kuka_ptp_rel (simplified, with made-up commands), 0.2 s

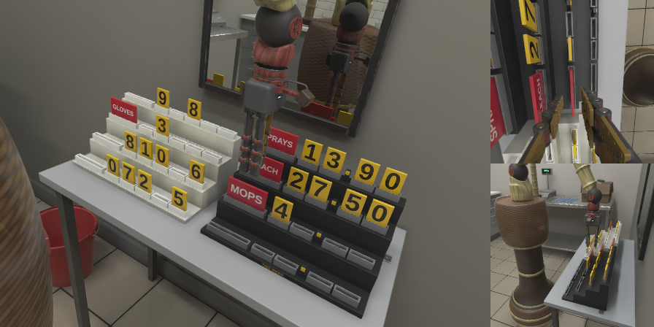R joints -1 31 39 81 0 29 -105, 617 6 930, 0 0 -100, -96 -26 0, 30. Torso joints 389. Base. Camera 131 -399 1272, 65 58 -49, 71 -69 13

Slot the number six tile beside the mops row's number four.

PTP_REL {A1 -4.17, A2 -1.61, A3 0.58, A4 1.67, A5 0.53, A6 -0.88, A7 3.72}
